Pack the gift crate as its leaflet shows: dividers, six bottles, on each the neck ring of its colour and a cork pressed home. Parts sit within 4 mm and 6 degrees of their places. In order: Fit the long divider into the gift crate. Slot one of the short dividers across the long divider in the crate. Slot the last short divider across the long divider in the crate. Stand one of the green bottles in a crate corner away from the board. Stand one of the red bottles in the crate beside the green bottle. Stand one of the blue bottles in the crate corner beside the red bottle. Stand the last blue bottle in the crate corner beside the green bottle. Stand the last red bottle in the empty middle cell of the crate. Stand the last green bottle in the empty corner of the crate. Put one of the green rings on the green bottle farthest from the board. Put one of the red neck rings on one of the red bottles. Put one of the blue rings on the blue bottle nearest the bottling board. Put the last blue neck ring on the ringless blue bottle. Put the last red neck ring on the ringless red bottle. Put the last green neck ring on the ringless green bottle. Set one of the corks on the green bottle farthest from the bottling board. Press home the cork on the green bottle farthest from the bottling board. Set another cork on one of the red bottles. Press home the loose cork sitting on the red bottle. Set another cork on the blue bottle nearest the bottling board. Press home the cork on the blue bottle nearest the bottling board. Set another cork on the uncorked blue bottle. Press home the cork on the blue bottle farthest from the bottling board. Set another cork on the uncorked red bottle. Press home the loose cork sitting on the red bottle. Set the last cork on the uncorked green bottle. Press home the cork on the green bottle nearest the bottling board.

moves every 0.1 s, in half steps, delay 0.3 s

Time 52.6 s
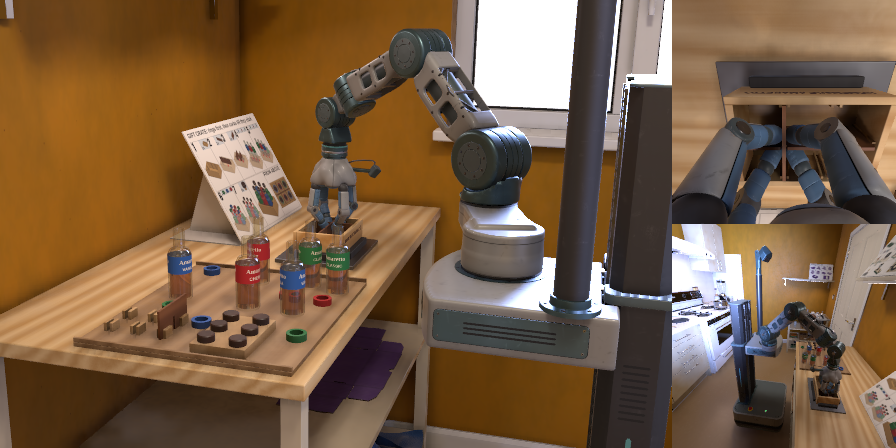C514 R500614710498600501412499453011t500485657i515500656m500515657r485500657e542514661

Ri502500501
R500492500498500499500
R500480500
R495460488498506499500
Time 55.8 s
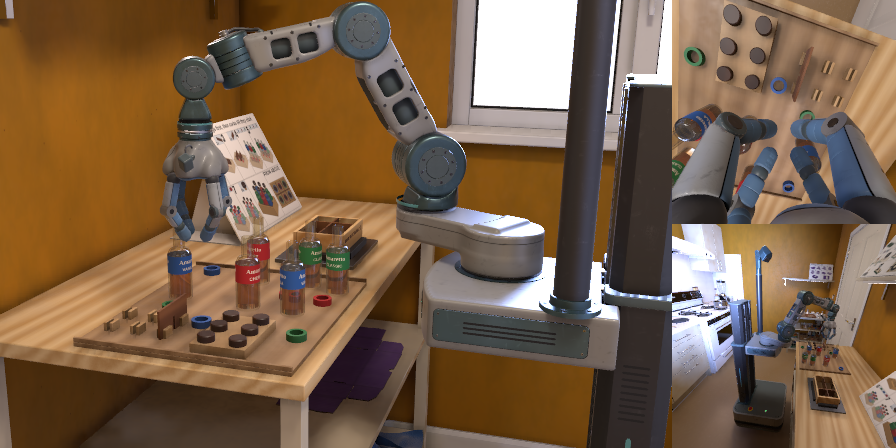C514 R439588592500600500432500573030t500476657i524500658m500524657r475500657e509502606

R485540472497524501500
R496528491497514501500
R499512497499506502500
R500500500
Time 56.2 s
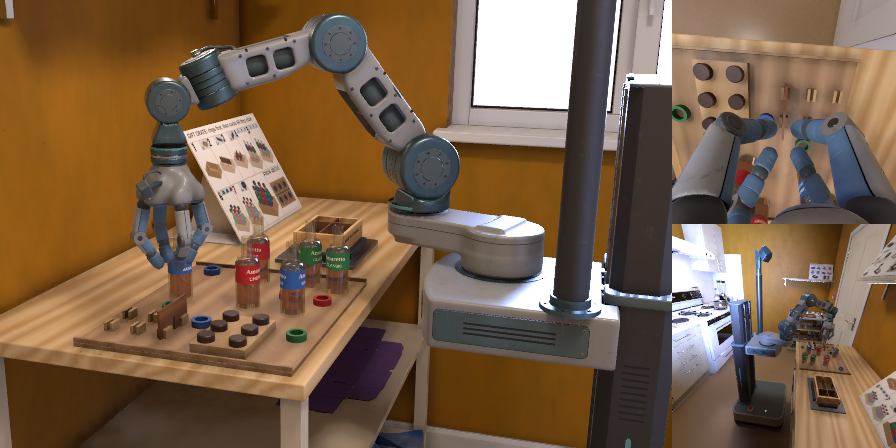C514 R432597578500600500449500586030t500476657i524500658m500524657r475500657e499507597

hold
hold
hold
R500522500
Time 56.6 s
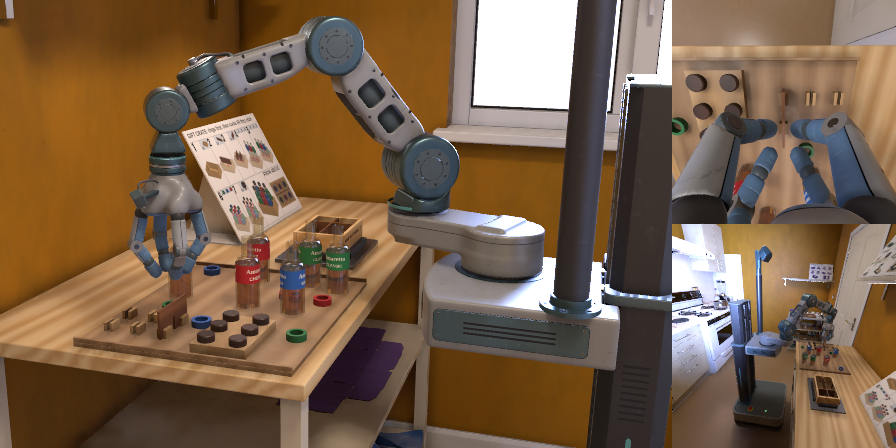C514 R432599577500600500453500588030t500476657i524500658m500524657r475500657e497508596

R502546501
R502564501
R502568501
R500556500
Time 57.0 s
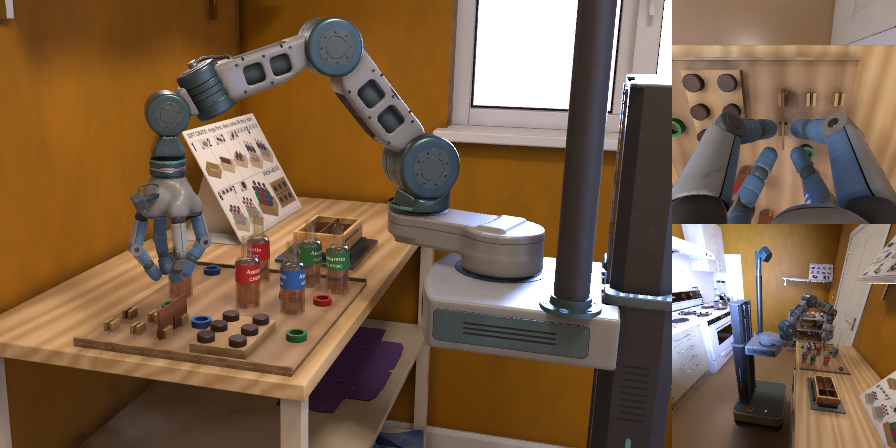C514 R432602577500600499453500588030t500476657i524500658m500524657r475500657e497509596

R500538500500500500500
R500518500
hold
hold
